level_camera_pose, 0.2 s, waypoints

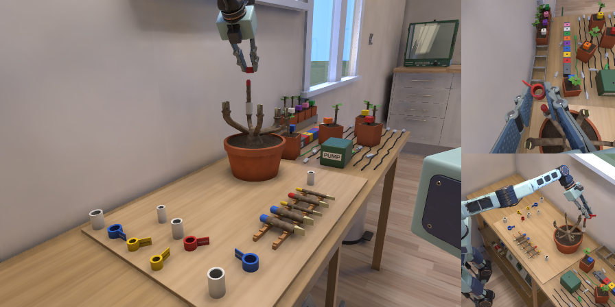R 56 41 954, 23 73 64, 94 0 -33, 25. Camera 376, -1 33 94, 100 4 0
R514510488523573564594500467025

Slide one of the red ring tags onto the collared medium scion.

R513511486523573565594500467022
